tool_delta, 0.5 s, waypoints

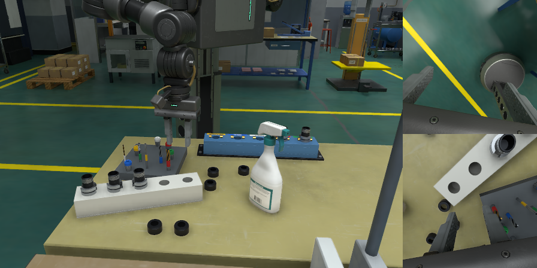R -60 349 769, 0 100 1, -97 0 25, 40. L 690 62 1465, 0 100 0, -79 0 -61, 110. Base. Camera 503, 0 39 92, 100 0 0

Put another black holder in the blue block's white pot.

R586577516500501573500 L500500500 B500500500
